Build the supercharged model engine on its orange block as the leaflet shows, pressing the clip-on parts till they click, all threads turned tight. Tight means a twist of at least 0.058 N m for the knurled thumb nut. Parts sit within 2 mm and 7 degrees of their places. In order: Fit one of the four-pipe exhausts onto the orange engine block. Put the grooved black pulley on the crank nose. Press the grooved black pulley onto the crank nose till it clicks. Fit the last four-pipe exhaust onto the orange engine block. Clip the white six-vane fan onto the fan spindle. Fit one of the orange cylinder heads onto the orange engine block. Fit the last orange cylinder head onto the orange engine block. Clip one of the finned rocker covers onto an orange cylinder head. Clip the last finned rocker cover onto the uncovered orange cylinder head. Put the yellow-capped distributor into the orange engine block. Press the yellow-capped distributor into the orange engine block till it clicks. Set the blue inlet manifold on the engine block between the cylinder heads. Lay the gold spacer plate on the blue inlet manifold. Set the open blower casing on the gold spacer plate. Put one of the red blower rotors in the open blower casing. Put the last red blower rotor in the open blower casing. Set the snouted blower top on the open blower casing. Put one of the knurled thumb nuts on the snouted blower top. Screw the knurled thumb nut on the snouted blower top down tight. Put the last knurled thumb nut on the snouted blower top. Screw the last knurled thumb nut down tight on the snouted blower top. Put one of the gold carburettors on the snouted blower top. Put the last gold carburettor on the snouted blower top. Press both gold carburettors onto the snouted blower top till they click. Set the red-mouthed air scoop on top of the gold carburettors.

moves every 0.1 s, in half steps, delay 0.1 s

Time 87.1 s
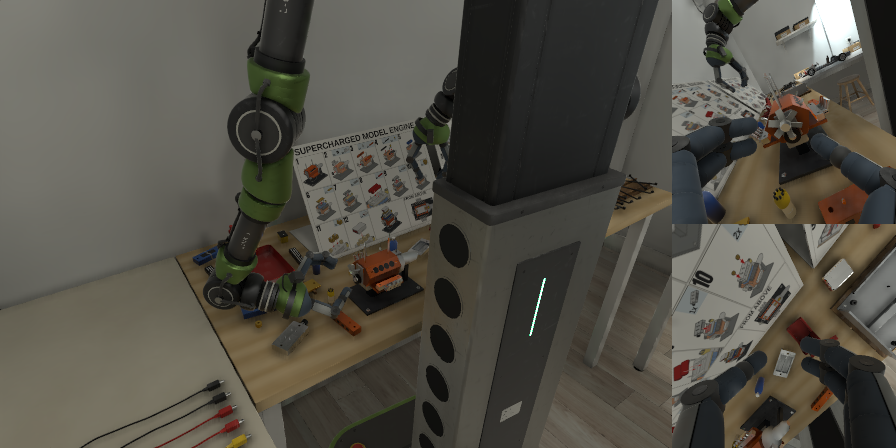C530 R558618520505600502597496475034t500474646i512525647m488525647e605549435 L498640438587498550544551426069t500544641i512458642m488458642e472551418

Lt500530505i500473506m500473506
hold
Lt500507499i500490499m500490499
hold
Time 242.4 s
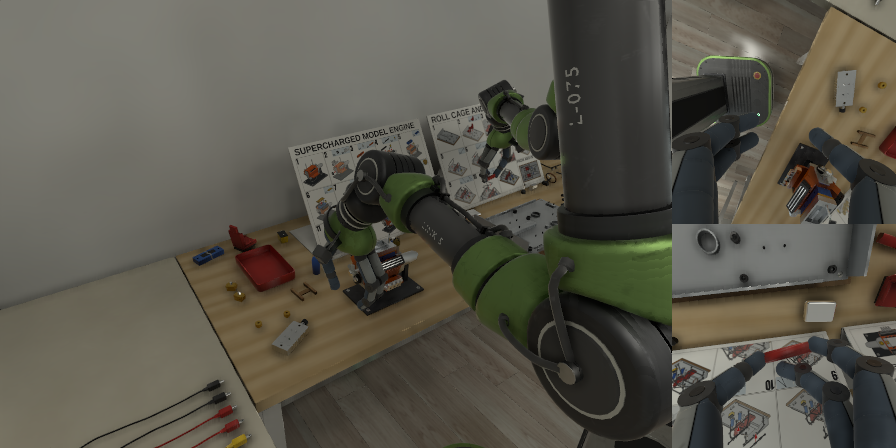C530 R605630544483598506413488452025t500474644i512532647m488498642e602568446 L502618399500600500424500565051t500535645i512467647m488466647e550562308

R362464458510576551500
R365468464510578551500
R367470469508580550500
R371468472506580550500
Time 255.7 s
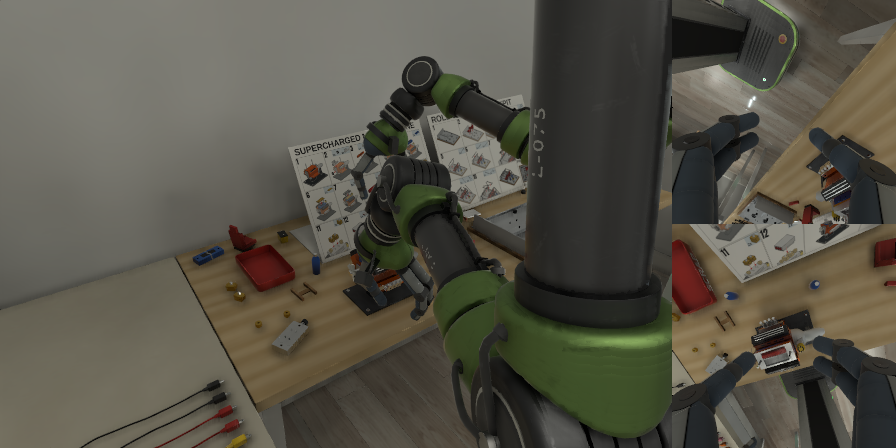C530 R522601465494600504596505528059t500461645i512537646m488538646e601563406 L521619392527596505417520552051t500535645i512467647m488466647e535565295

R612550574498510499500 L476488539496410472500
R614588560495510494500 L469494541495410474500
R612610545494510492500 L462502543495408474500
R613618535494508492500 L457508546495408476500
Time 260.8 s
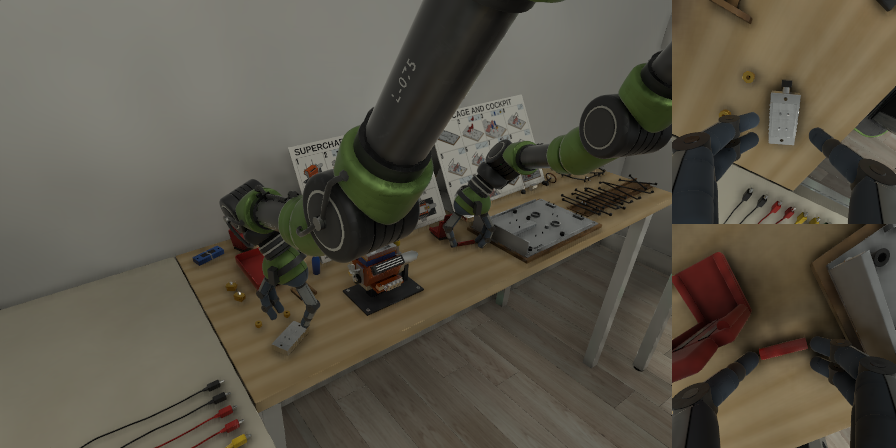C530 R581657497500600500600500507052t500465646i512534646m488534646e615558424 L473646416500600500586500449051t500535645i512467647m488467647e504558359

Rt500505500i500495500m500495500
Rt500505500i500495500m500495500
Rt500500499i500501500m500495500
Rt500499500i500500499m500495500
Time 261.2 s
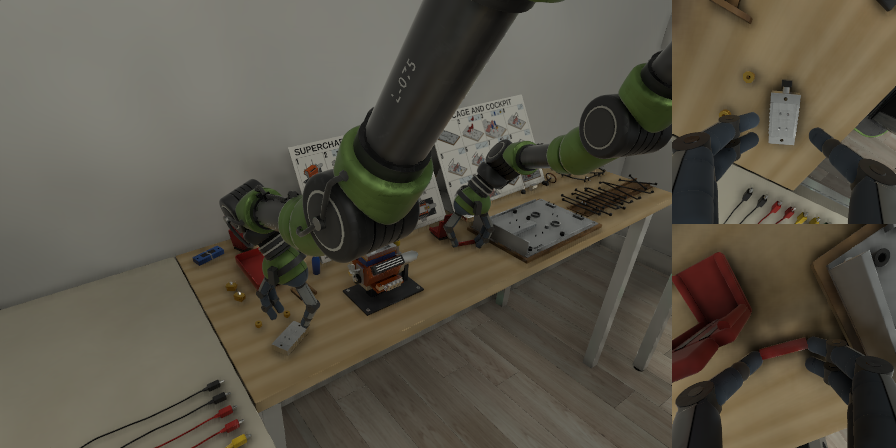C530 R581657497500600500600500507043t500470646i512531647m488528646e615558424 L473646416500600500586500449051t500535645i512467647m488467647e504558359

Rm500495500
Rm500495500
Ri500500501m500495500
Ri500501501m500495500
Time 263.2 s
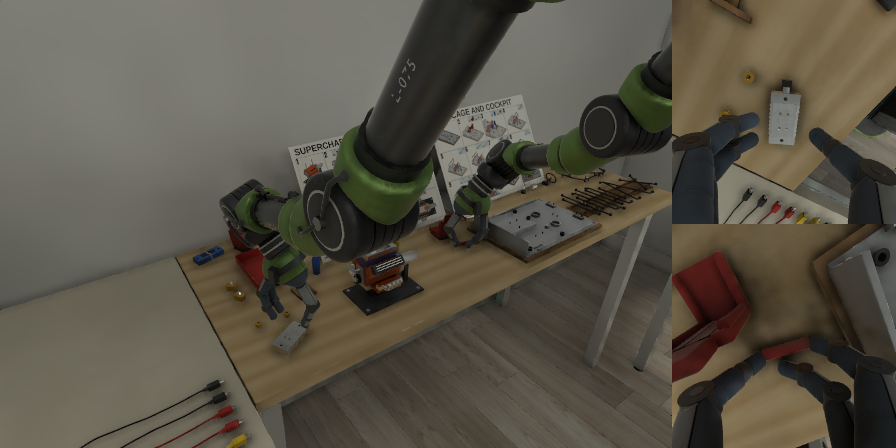C530 R581657497500600500600500507025t500474644i512533646m488499643e615558424 L473646416500600500586500449051t500535645i512467647m488467647e504558359

R485434494500498500500
R464414487500494500500
R435400475499490498500
R407394462499488498500
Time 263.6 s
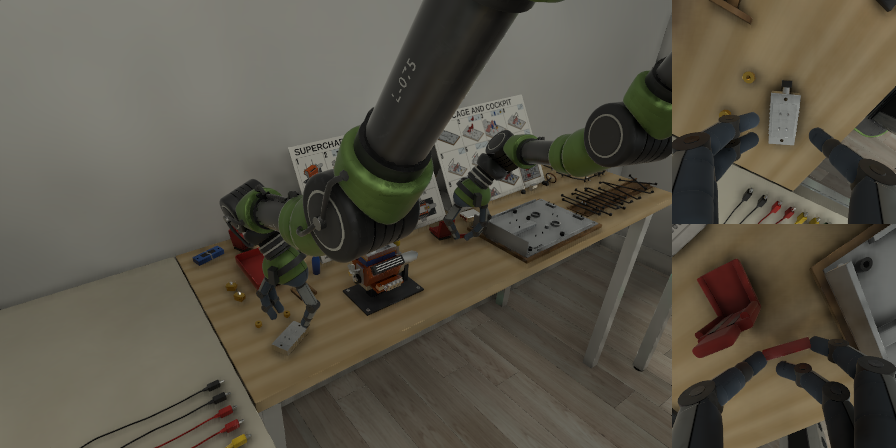C530 R579649497500600500600500508024t500474644i512533647m488498642e616561419 L473646416500600500586500449051t500535645i512467647m488467647e504558359

R390392449499486496500
R383396437499486496500
R383400424501486496500
R386408412501486498500
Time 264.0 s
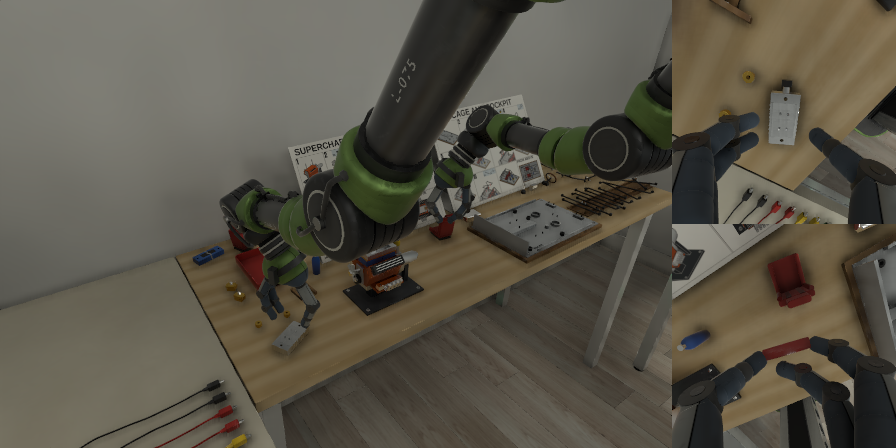C530 R564633490502600500599498515024t500474644i512533647m488498642e612563413 L473646416500600500586500449051t500535645i512467647m488467647e504558359

R389414403501486498500
R391420395501486498500
R393432387500486500500
R393442381500486500500
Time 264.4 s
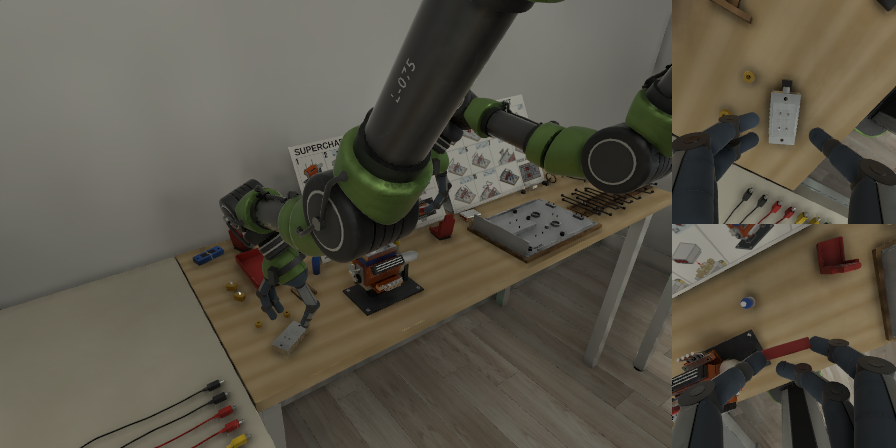C530 R547620476504600501597496522024t500474644i512533647m488498642e608564406 L473646416500600500586500449051t500535645i512467647m488467647e504558359

R395464375499486502500
R399484375499486504500
R410510386497486503500
R424532405497488503500
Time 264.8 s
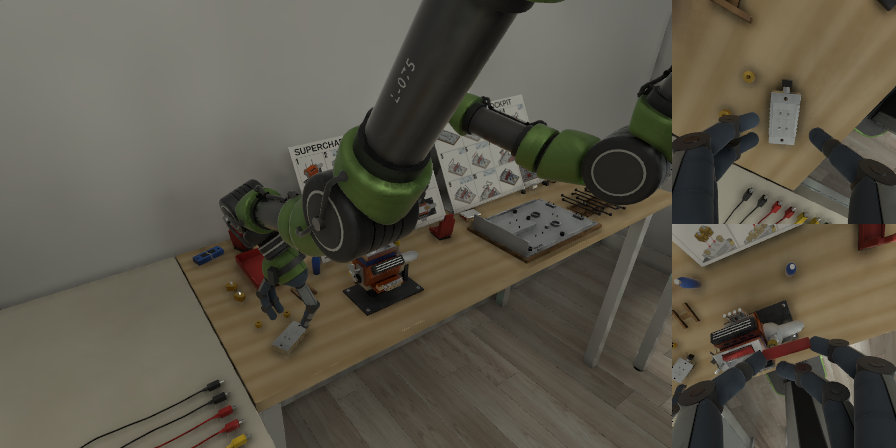C530 R530613458503600502596496529024t500474644i512533647m488498642e605565400 L473646416500600500586500449051t500535645i512467647m488467647e504558359

R448548435497490503500
R469554462
R489540482
R498524491
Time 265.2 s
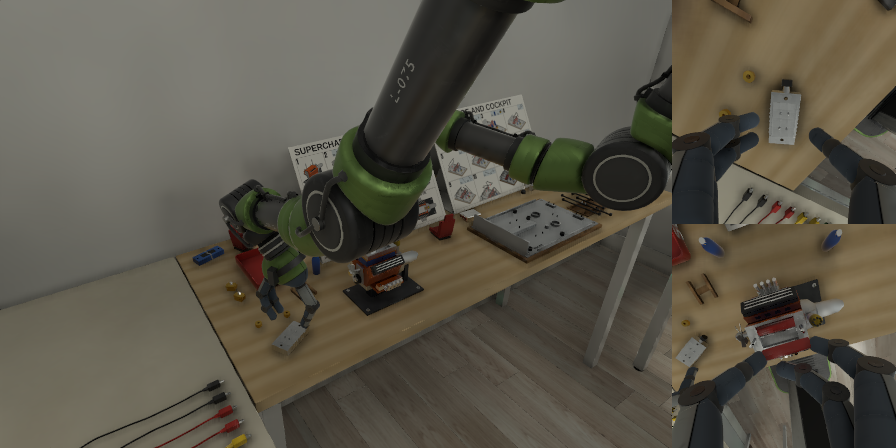C530 R520619446502600501594497535024t500474644i512533647m488498642e603565398 L473646416500600500586500449051t500535645i512467647m488467647e504558359

hold
hold
hold
hold
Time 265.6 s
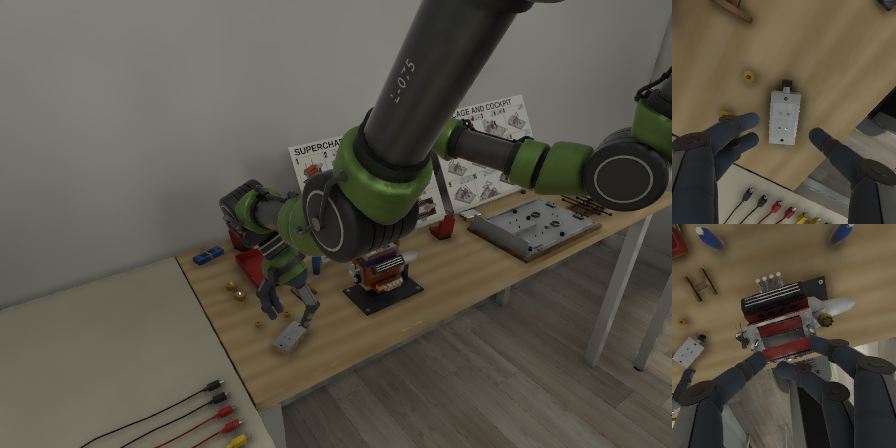C530 R519622445502600501594498535024t500474644i512533647m488498642e603565397 L473646416500600500586500449051t500535645i512467647m488467647e504558359

hold
hold
R504498501
hold
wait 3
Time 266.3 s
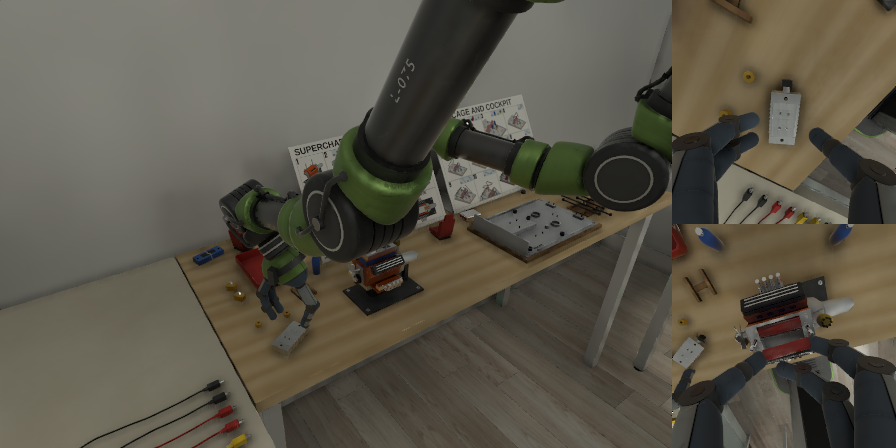C530 R519622445502600501594498535024t500474644i512533647m488498642e603565397 L473646416500600500586500449051t500535645i512467647m488467647e504558359

R499502498
R495504496502500499500
R495504496
R497504497t500508499i500484496
R501506498500500500500
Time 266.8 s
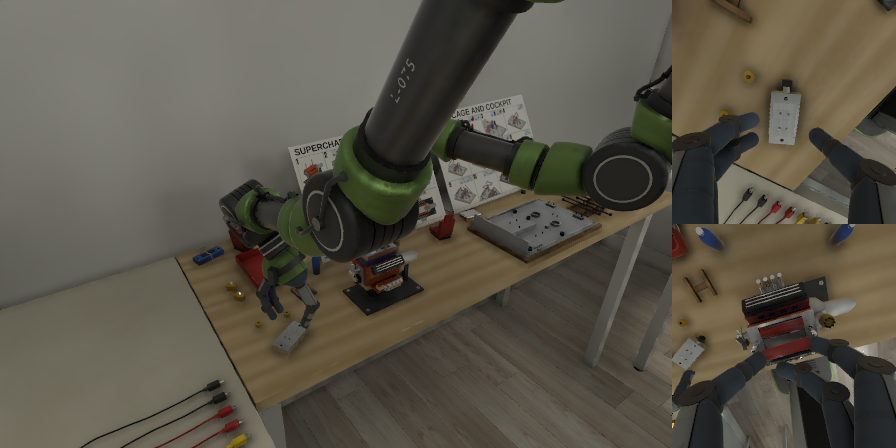C530 R519623445502600502594497535024t500474644i512533647m488498642e603565397 L473646416500600500586500449051t500535645i512467647m488467647e504558359

R501508498
R502508499
R502508499
R502508499
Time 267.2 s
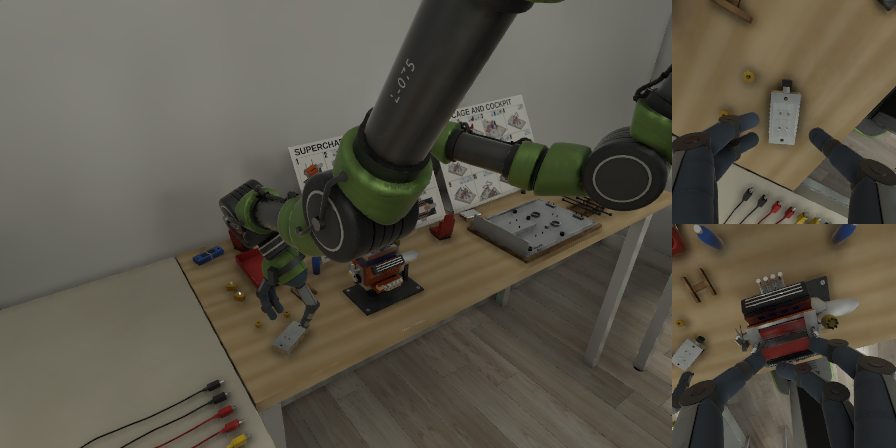C530 R519624445502600501594497535025t500473645i512532646m488498642e602565398 L473646416500600500586500449051t500535645i512467647m488467647e504558359

R502508499
hold
hold
hold
Rt500505499i500492499
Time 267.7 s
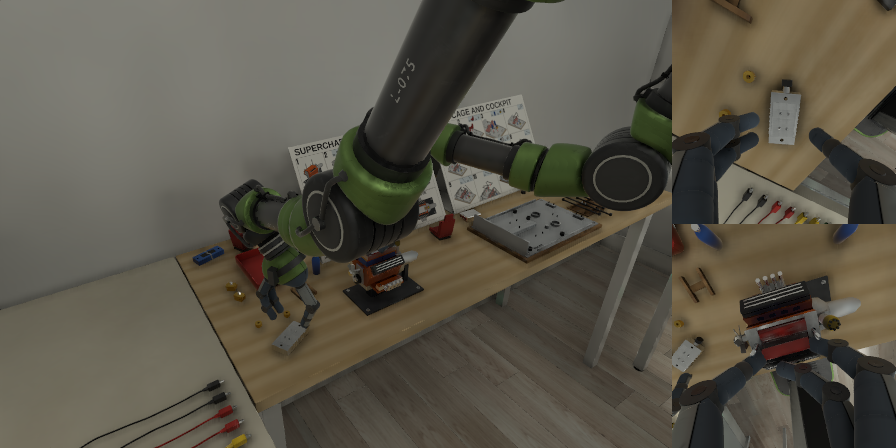C530 R519625445502600501594498535025t500473645i512532646m488498642e603565398 L473646416500600500586500449051t500535645i512467647m488467647e504558359

Rt500500501i500499500
Rt500498500i500501500m500502500
Rt500497500i500502500m500503500
Rt500496500i500503500m500505501
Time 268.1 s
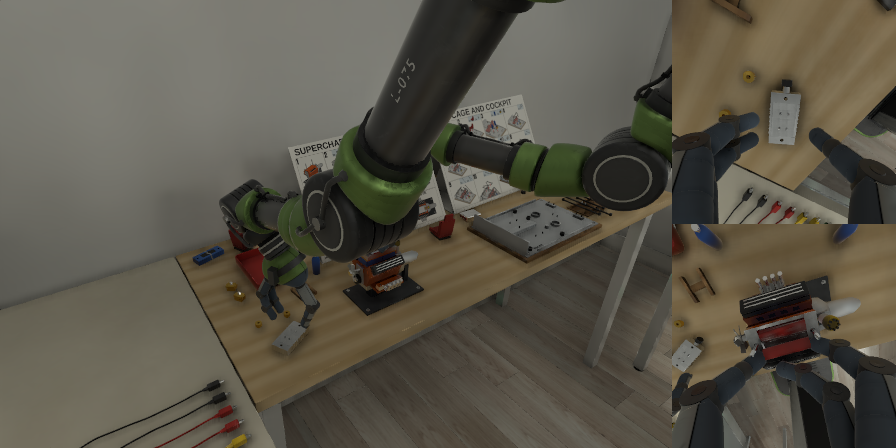C530 R519625445502600501594498535027t500473645i512535647m488499642e603565398 L473646416500600500586500449051t500535645i512467647m488467647e504558359

Rt500491500i500507500m500514502
Rt500486500i500510500m500526503
Rt500485500i500506500m500527503
Rt500493500i500500499m500522502
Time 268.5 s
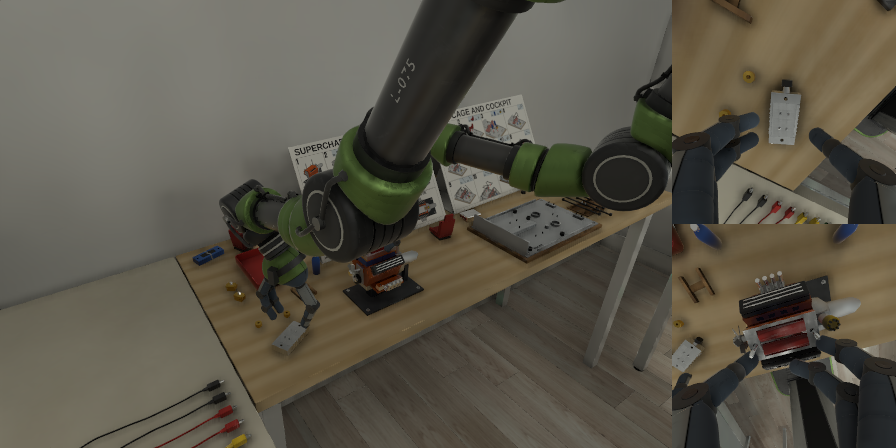C530 R519625445502600501594498535051t500462645i512542647m488517645e603565398 L473646416500600500586500449051t500535645i512467647m488467647e504558359

R501498498t500502500i500496500m500513501
Rt500506500i500494500
Ri500494500
R502490499i500496500m500502500
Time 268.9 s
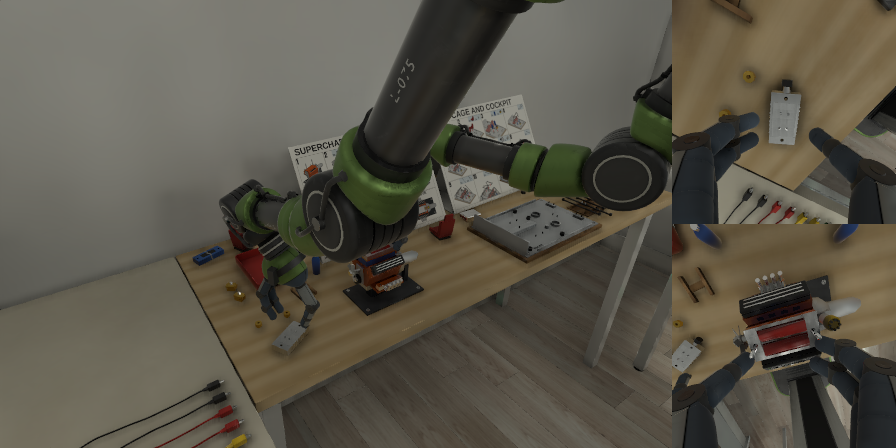C530 R519625445502600501594498535058t500462645i512538646m488534646e603565397 L473646416500600500586500449051t500535645i512467647m488467647e504558359

R502476499
R502464499
R502456499
R502460499
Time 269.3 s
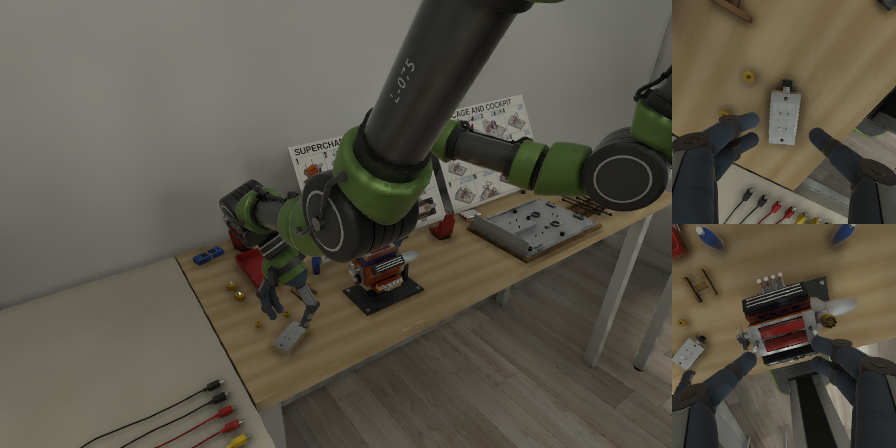C530 R519622445502600501594498535055t500463645i512536646m488535646e603565397 L473646416500600500586500449051t500535645i512467647m488467647e504558359

hold
hold
hold
hold
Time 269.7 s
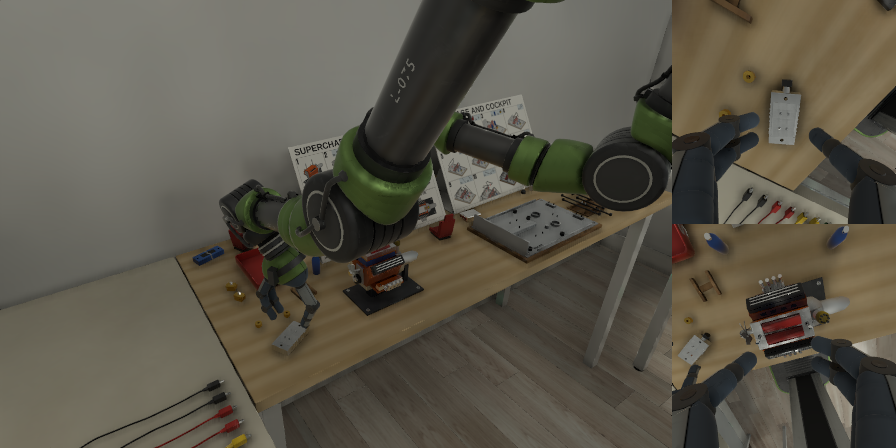C530 R519618445502600501594498535055t500463645i512536646m488535646e603565397 L473646416500600500586500449051t500535645i512467647m488467647e504558359

hold
L499520496
L498540491
L498552491
L500552494
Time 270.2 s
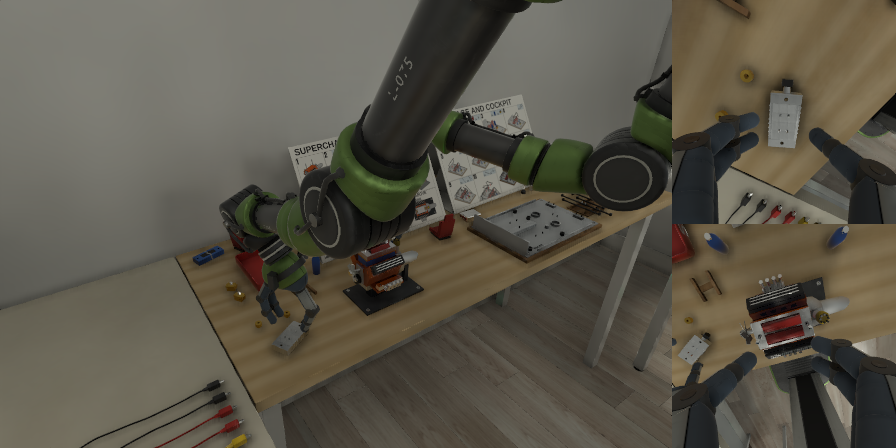C530 R519618445502600501594498535055t500463645i512536646m488535646e603565397 L472649415500600500586500449051t500535645i512467647m488467647e504558360

L501542496
L501532498
hold
L502508499
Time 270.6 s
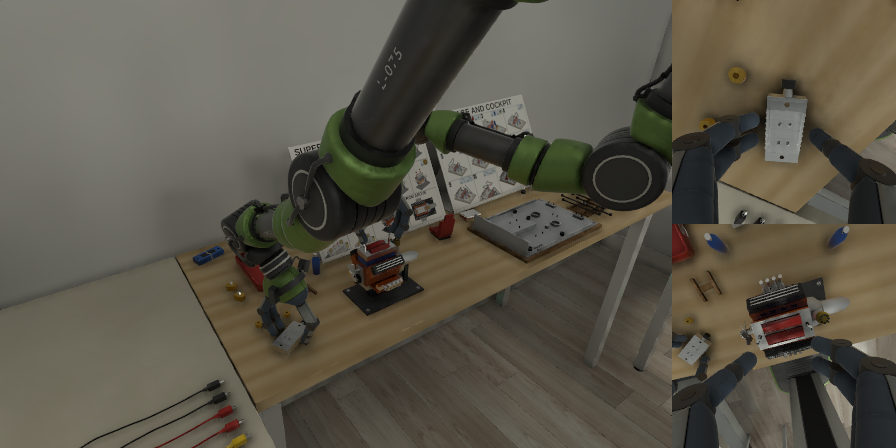C530 R519618445502600501594498535055t500463645i512536646m488535646e603565397 L472657415500600500586500449051t500535645i512467647m488467647e500554365

hold
hold
hold
Rt500496500i500504500m500505500 Lt500496500i500504500m500504500
Rt500495500i500505500 Lt500489500i500512500m500512500
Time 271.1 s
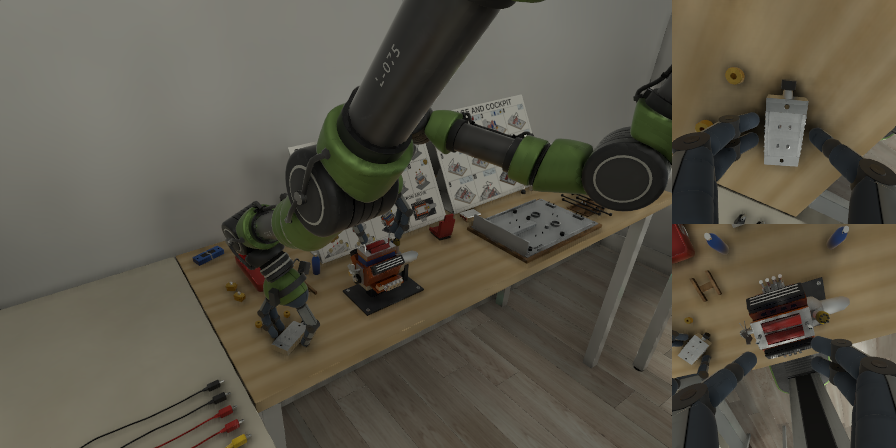C530 R519618445502600501594498535056t500463645i512536646m488536646e603565397 L472657415500600500586500449051t500534645i512467647m488467647e500554365

Lt500489500i500512500m500512500
Lt500497500i500502500m500502500
Lt500488496i500509497m500508497
Lt500476491i500518494m500517494
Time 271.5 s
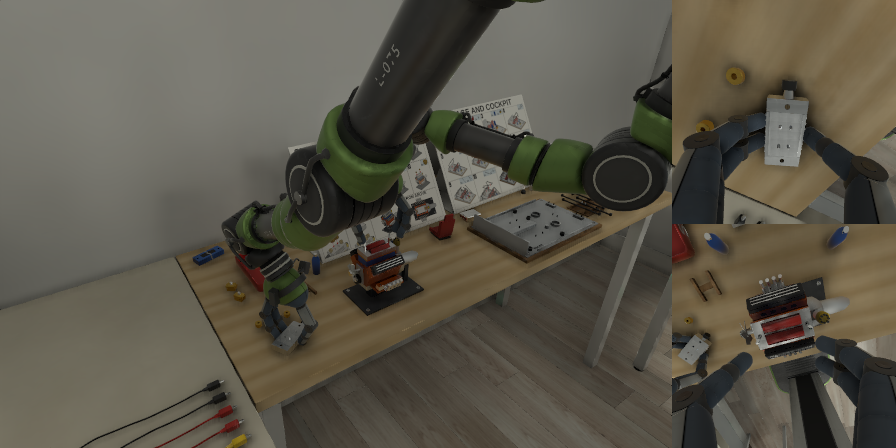C530 R519618445502600501594498535065t500458645i512540646m488540646e603565397 L472657415500600500586500449036t500527645i512474647m488474647e500554365

R501492498 L502494499t500470486i500524491m500524491
R500470500501496502500 L501480498t500472487
R498440501502492507500 L501460502502500501500t500472488i500525491m500525491
R492404500503488511500 L501438519512510503500
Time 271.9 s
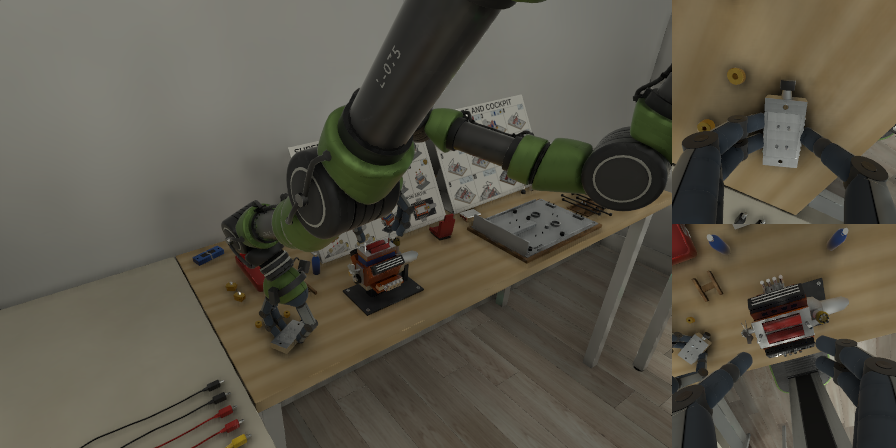C530 R518616445502600502593498536065t500458645i512540646m488540646e603565397 L472656415500600500586500449032t500524644i512475646m488475646e500554365

R487376496504484516500 L502420542524524505500
R494356492506480516500 L509412567535544508500
R513354491508478515500 L517410584543560509500
R554386501510474507500 L527414591547570510500
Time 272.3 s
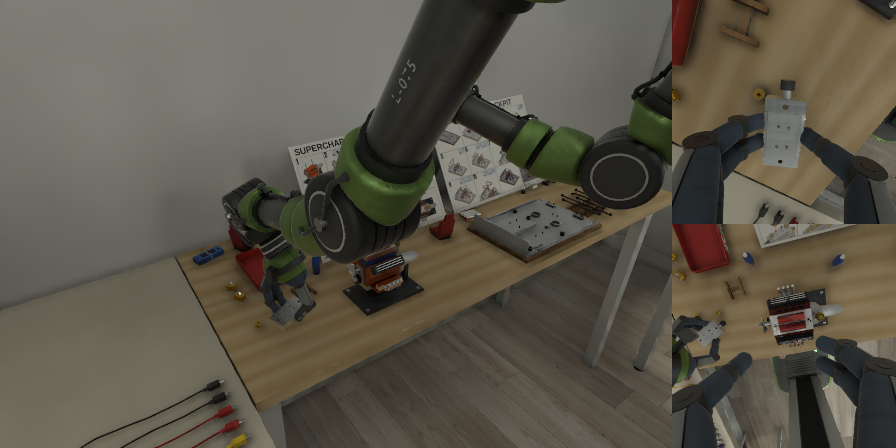C530 R516598445494600504590504544065t500458645i512540646m488540646e602565398 L472645422498599512578509439031t500524644i512475646m488475646e505558359

R595434511513474500500 L536416590549576510500
R623494521511476491500 L546418584547580512500
R633542524506482485500 L555422576545582511500
R633576522501486482500 L561424568542582512500
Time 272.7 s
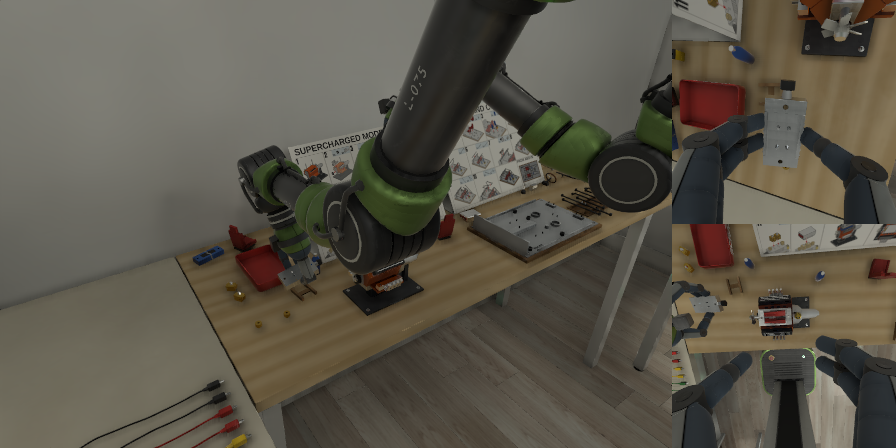C530 R529588447492599509583501556065t500458645i512540646m488540646e606566397 L478632437503593537548531418031t500524644i512475646m488475646e510561357

R628596517499488483500 L566426559540584512500
R624604509494490484500 L569430549538584513500
R623606501492492485500 L571432542535586515500
R617602491491492489500 L574436532530586517500
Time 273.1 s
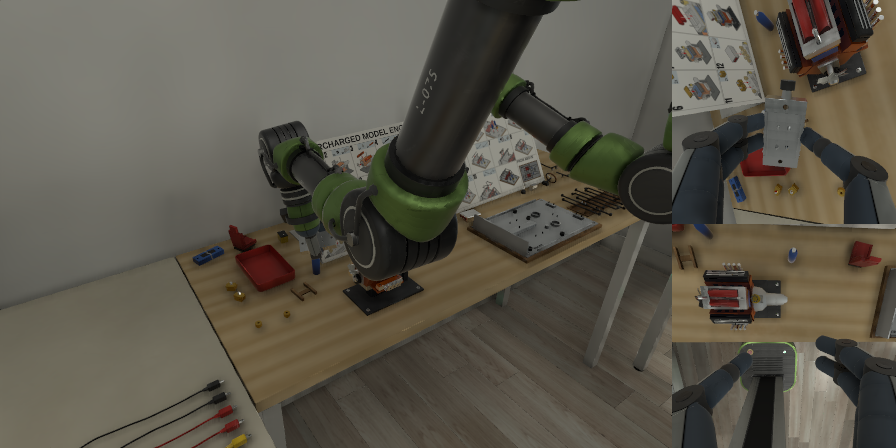C530 R549602450500600508579495561065t500458645i512540646m488540646e615568392 L488620447518584551507551414031t500524644i512475646m488475646e514562355

R613594483490492493500 L576442524528586519500
R602570480490490499500 L576446518527588521500
R587542480490490505500 L572450511525588520500
R561520484494492507500 L570456504523588521500
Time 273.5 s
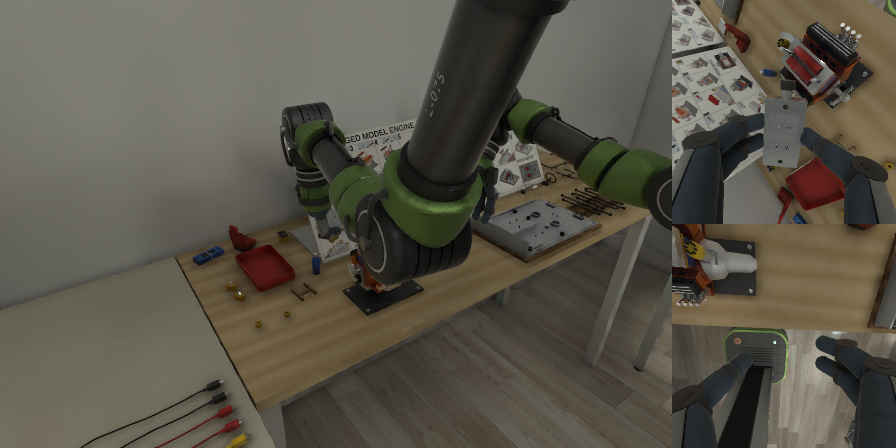C530 R566616448503600502576496565065t500458645i512540646m488540646e622569385 L500612451534579552464562430031t500524644i512475646m488475646e518563354

L568460497520588523500
L560468493517588526500
L557472490517588528500
L550476487514586531500
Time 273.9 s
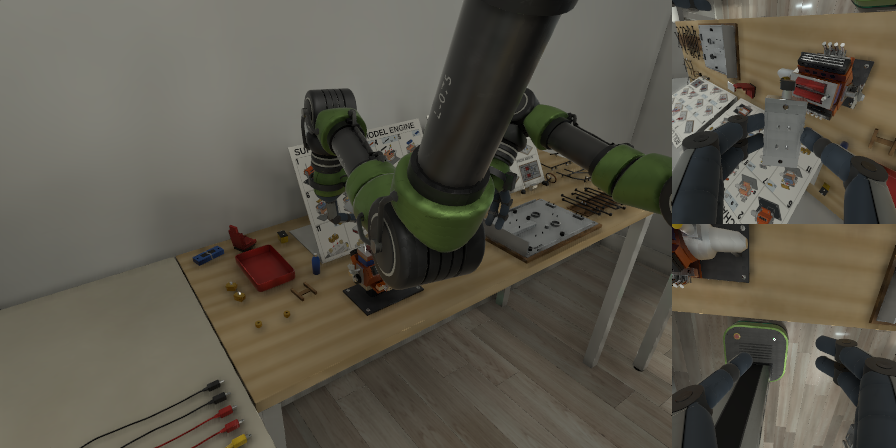C530 R572617446500600500574500567065t500458645i512540646m488540646e624569381 L510606451546579541430561462031t500524644i512475646m488475646e521564353

L546480484513586533500
L539486482511586534500
L532492482510586536500
L525496485508584538500t500473489i500526490
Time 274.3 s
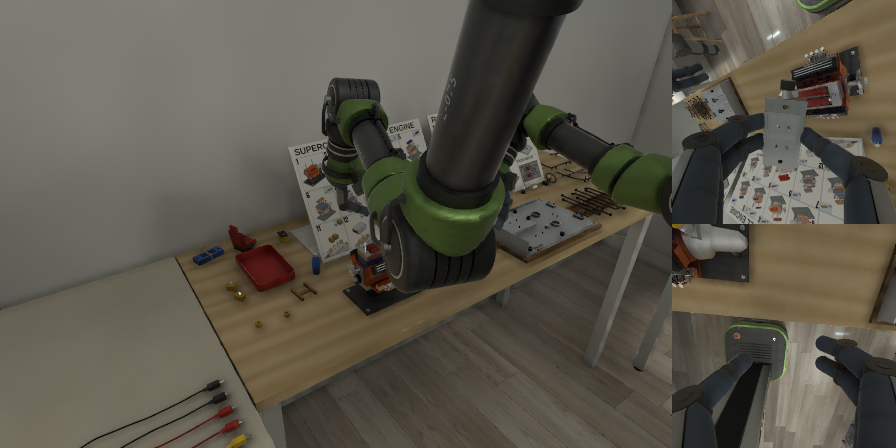C530 R572618446500600500574500567065t500458645i512540646m488540646e624569381 L517603448547585524412548503031t500524644i512475646m488475646e524565351

R501498498 L518500489507584540500
L510504493506582543500
L506508495505580545500
L502514501504580549500
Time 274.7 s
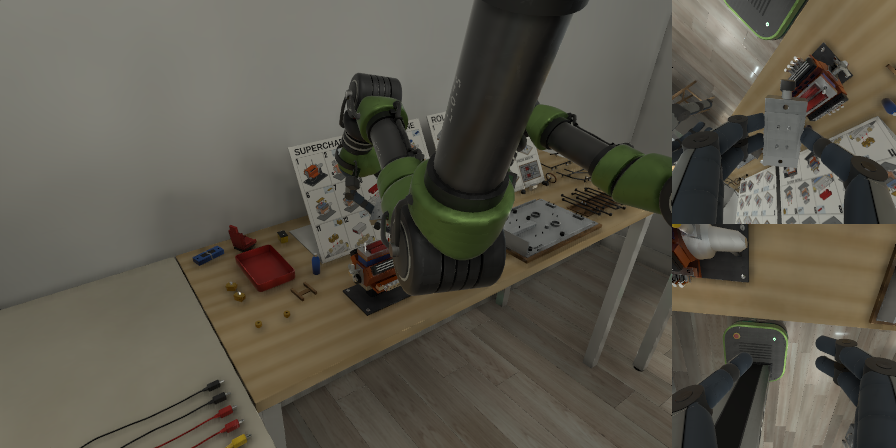C530 R572617446500600500574500567065t500458645i512540646m488540646e624569381 L519604446535593509415528544032t500524644i512475646m488475646e526565350

L498522506504578549500
L494540513502574549500
L491556516502564544500
L494566515501546534500
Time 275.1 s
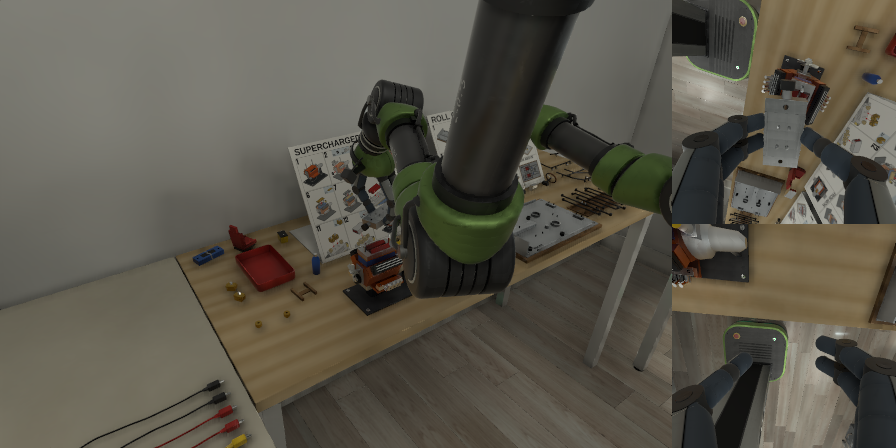C530 R572617446500600500574500567065t500458645i512540646m488540646e624569381 L519608448512599500435508576032t500524644i512475646m488475646e529566349

L496564507
L499546502502512509500
hold
hold
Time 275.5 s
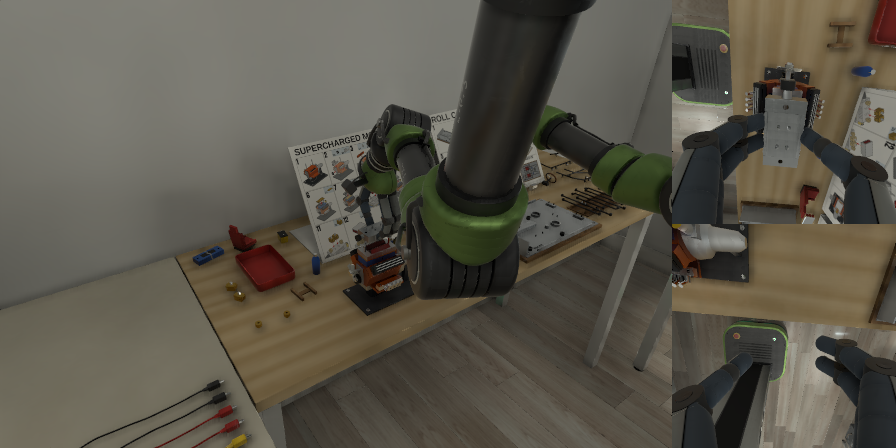C530 R572617446500600500574500567065t500458645i512540646m488540646e624569381 L518617449500600499447501585032t500524644i512475646m488475646e530566348

hold
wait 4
R499498496 L499498498
hold
hold
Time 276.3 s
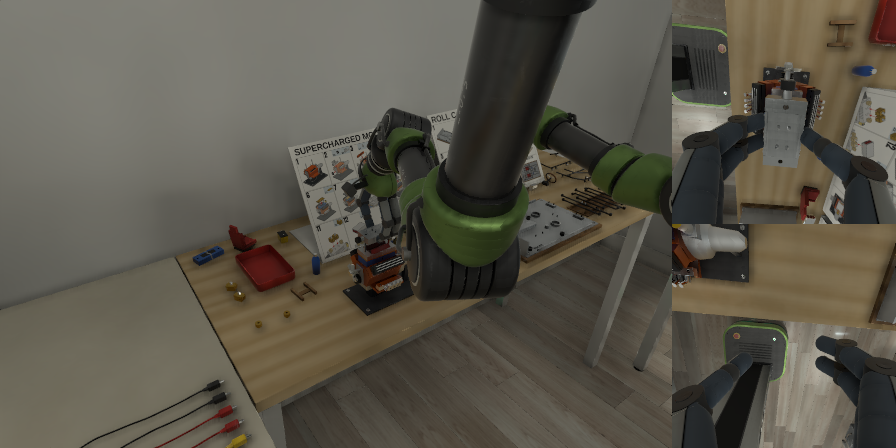C530 R572617446500600500574500567065t500458645i512540646m488540646e624569381 L518618449500600500448500585032t500524644i512475646m488475646e530566348

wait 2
L499500498498502499500
L497504497496502499500
L497506497
L499508498
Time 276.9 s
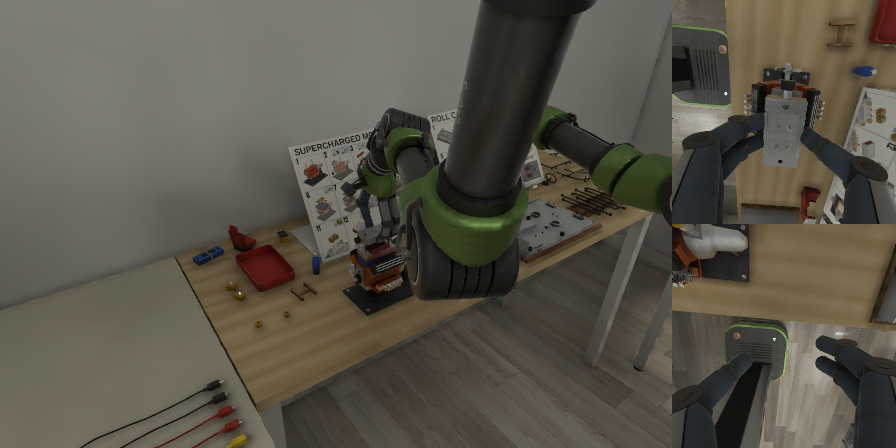C530 R572617446500600500574500567065t500458645i512540646m488540646e624569381 L517618449500600499448501585032t500524644i512475646m488475646e529566348

L501508498
L501508498
L501508498
L501510498
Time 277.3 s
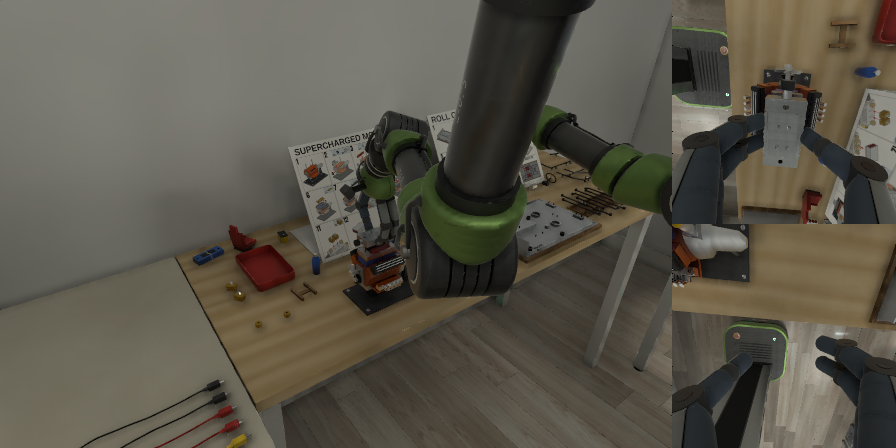C530 R572617446500600500574500567065t500458645i512540646m488540646e624569381 L517620449501600498448502586031t500524644i512475646m488475646e529566349

hold
hold
hold
L501502496
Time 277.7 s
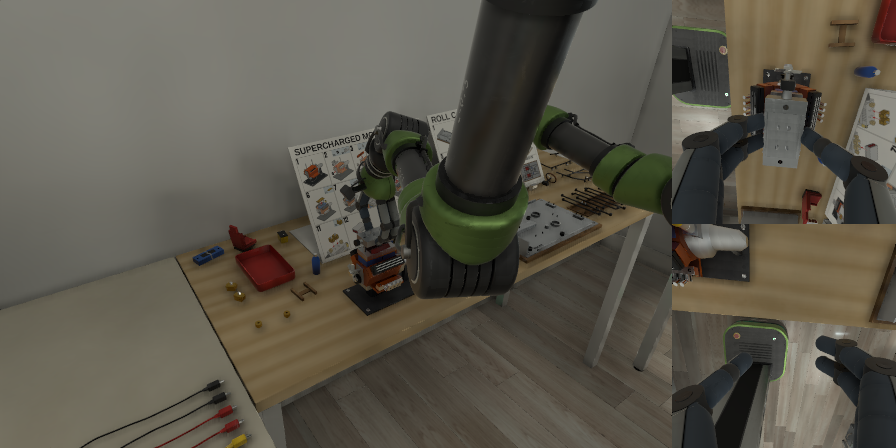C530 R572617446500600500574500567065t500458645i512540646m488540646e624569381 L517620449501600498448502586031t500524644i512475646m488475646e529566349

L501496496
L501490496
L501486498
L501484498
hold
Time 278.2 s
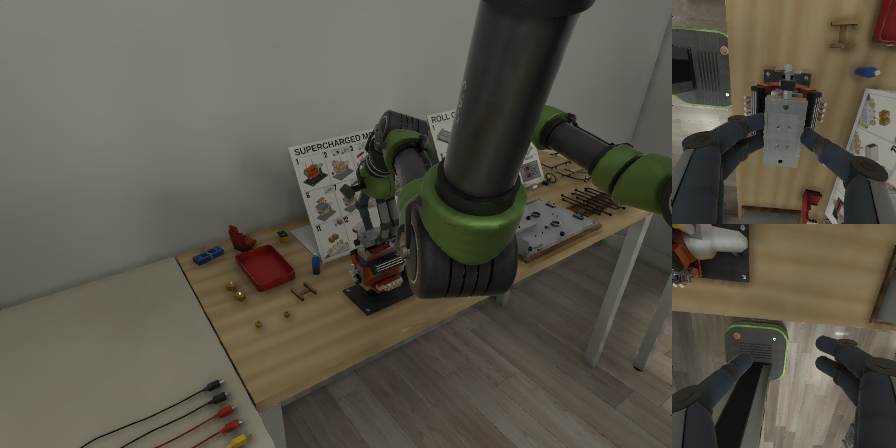C530 R572617446500600500574500567065t500458645i512540646m488540646e624570381 L517619449501600498448502586031t500524644i512475646m488475646e529566349

hold
hold
hold
hold
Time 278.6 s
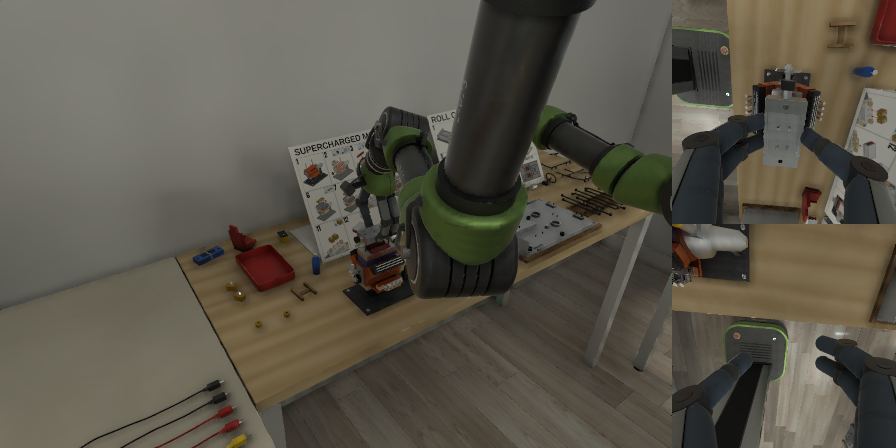C530 R572617446500600500574500567065t500458645i512540646m488540646e624569381 L517618449501600498448502586031t500524644i512475646m488475646e529566349

L501504498499500496500
L501508498
L502510499
L502508499501500498500t500474490m500526490
L500504500
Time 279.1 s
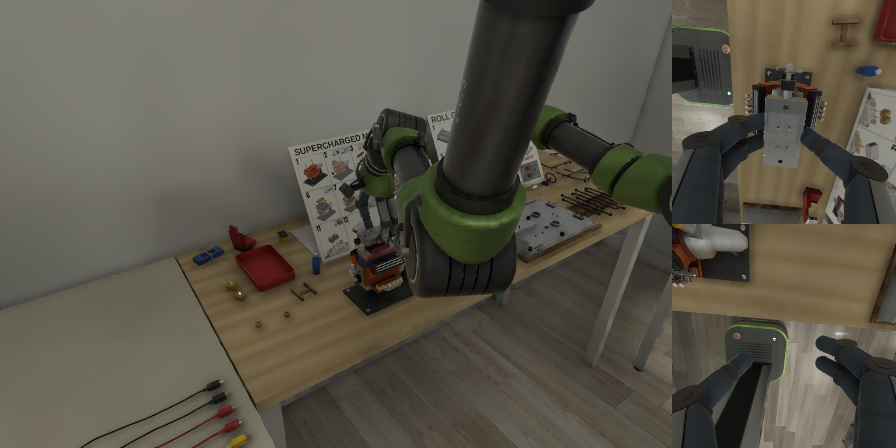C530 R572617446500600500574500567065t500458645i512540646m488540646e624569381 L517619449503600497448504586031t500524644i512475646m488475646e529566349

L498502499
L496502499
L497500497
L498500493
